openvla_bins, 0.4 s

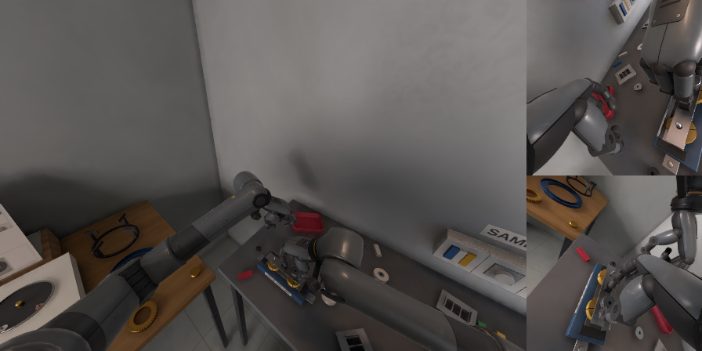R 90 280 538, 0 84 54, -64 -42 64, 24, tips 20 16 124, 26 69 125, 6 44 75, -13 40 67. L 59 186 635, 0 84 54, -97 14 -21, 15, tips 17 -24 107, 26 -68 109, 6 -44 75, -13 -41 67. Base. Camera 620, 0 -84 -54

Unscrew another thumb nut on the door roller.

138 130 126 128 128 128 44 128 129 128 128 129 128 128 128 128 128 128 128 128 128 128 128 128 128 41 128 128 128 128 128 128 128 128 128 128 128 128 128 128 128
